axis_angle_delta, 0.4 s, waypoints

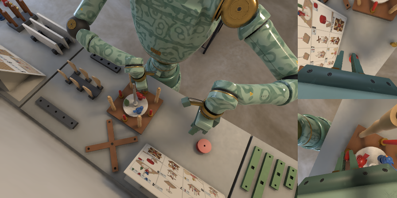R 304 44 85, -17 20 -96, 77 64 0, 13. L 417 328 229, 29 -1 -96, -95 -8 -29, 24. Base. Camera 642 237 832, -36 -18 -92, -54 84 5

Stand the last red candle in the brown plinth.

right position: -0.1 -0.1 -1.3; rotation: -0.37 -0.89 0.26 0.5; gripper: 0.0
left position: 0.0 0.0 -0.1
base: 0.0 0.0 0.0
